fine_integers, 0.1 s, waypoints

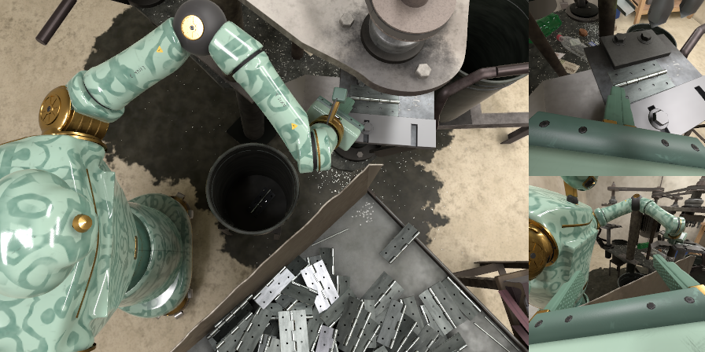R 348 -275 1036, -10 99 -6, 95 11 29, 110. L 690 286 937, 48 66 -58, 78 -62 -6, 0. Camera 505 -49 1743, -1 22 -98, 100 -3 -1
34815,-27517,103614,-10089,-15055,-13160,11000,68981,28635,93735,-22185,-10361,-11095,0

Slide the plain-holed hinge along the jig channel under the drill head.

34797,-27502,103634,-10120,-15139,-13091,11000,68076,28833,93279,-22111,-10448,-10940,350
